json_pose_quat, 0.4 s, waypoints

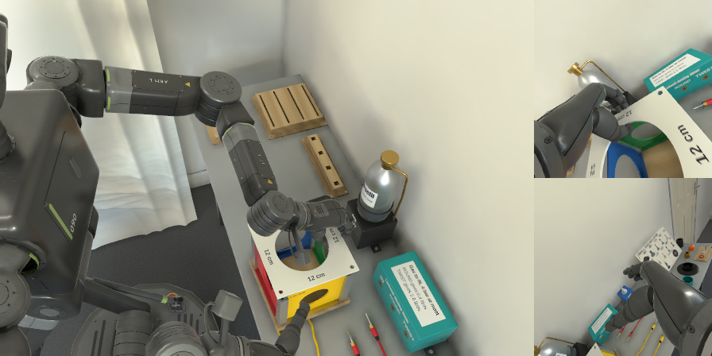R 500 -285 470, 67 57 -48, 66 -75 1, 96, tips 15 -12 123, 21 106 124, 4 106 125, -13 107 122, -28 104 102. L 572 31 197, 24 9 -97, -91 -32 -26, 26, tips 14 -25 124, 24 -66 125, 6 -67 125, -10 -43 56, -21 -41 52. Base. Camera 399 -489 1130, 2 59 -80, 100 -4 0
{"right": {"position": [0.500, -0.285, 0.470], "rotation": [0.176, -0.804, -0.303, -0.480], "gripper": 0.096, "thumb": [0.015, -0.012, 0.123], "index": [0.021, 0.106, 0.124], "middle": [0.004, 0.106, 0.125], "ring": [-0.013, 0.107, 0.122], "little": [-0.028, 0.104, 0.102]}, "left": {"position": [0.572, 0.031, 0.197], "rotation": [0.108, -0.808, 0.575, -0.073], "gripper": 0.026, "thumb": [0.014, -0.025, 0.124], "index": [0.024, -0.066, 0.125], "middle": [0.006, -0.067, 0.125], "ring": [-0.010, -0.043, 0.056], "little": [-0.021, -0.041, 0.052]}, "base": [0.000, 0.000, 0.000]}

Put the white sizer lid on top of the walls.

{"left": {"position": [0.572, 0.032, 0.187], "rotation": [0.106, -0.813, 0.566, -0.084], "gripper": 0.012, "thumb": [0.016, -0.039, 0.121], "index": [0.022, -0.060, 0.123], "middle": [0.006, -0.059, 0.122], "ring": [-0.011, -0.043, 0.056]}}
